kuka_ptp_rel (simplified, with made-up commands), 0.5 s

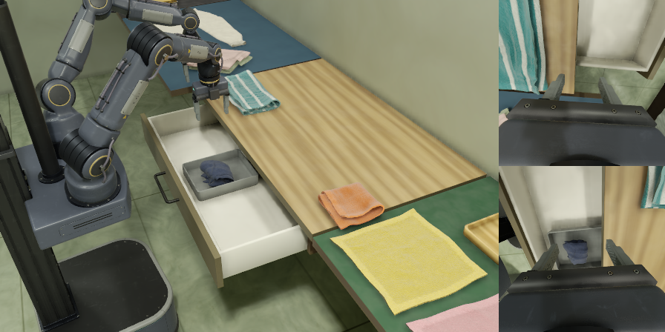R joints -19 43 5 82 -22 63 -48, 512 -35 211, 1 6 -100, 99 -12 0, 90. L joints 8 42 17 71 -33 72 -80, 577 231 224, 2 -1 -100, -99 11 -2, 64. Torso joints 420. Base. Camera -71 -1370 1032, 38 71 -59, 87 -50 -4

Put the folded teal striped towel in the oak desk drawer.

R: PTP_REL {A1 -0.13, A2 14.67, A3 2.14, A4 -25.18, A5 1.31, A6 3.45, A7 -3.36}
R: GRIP(64.0)
L: PTP_REL {A1 -2.11, A2 16.27, A3 -0.65, A4 -27.50, A5 -1.19, A6 4.18, A7 -7.48}
